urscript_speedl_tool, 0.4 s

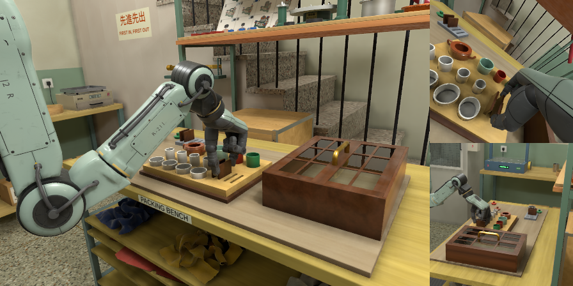R 11 277 718, -1 100 1, 63 0 78, 32, tips 19 21 148, 19 90 150, 8 54 76, -13 52 68. Base. Camera 351, -2 29 96, 100 5 0

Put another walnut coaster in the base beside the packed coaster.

speedl(in_tool([0.000, 0.000, -0.002, 0.00, 0.00, 0.00]), a=5)
rq_move(177)
set_thumb([-0.001, -0.020, 0.001])
set_index([-0.002, 0.019, 0.002])
set_middle([0.000, 0.000, 0.000])
set_ring([0.000, 0.000, 0.000])
set_base([0.000, 0.000, 0.000])
